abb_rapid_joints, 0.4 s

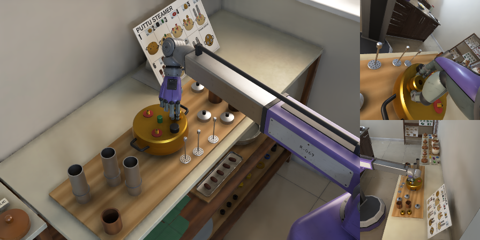R joints -11 88 323 28 -113 -130, 738 203 125, 0 1 -100, -83 56 1, 38, tips 15 20 122, 24 72 123, 6 72 123, -9 32 78, -18 32 70. Torso joints 700. Base. Camera -201 689 1148, 62 -33 -71, -48 -88 -1
MoveAbsJ [-10.8,87.5,323.3,27.9,-113.1,-130.3], vmax, fine, tool0;
g_MoveTo 37.8;
Set_thumb [15.1,19.6,122.4];
Set_index [23.6,72.3,123.4];
Set_middle [6.3,72.5,123.3];
Set_ring [-8.6,31.6,78.3];
Set_little [-18.0,32.4,70.0];
Set_torso [700.2];
Set_base [0.0,0.0,0.0];

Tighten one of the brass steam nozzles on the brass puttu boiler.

MoveAbsJ [-10.3,87.3,316.5,29.3,-110.6,-126.2], vmax, fine, tool0;
g_MoveTo 19.7;
Set_thumb [18.2,50.2,110.9];
Set_index [21.8,52.6,118.4];
Set_middle [5.8,54.6,116.4];
Set_ring [-8.6,30.6,74.3];
Set_little [-17.1,31.4,65.8];
Set_base [0.1,0.0,0.0];
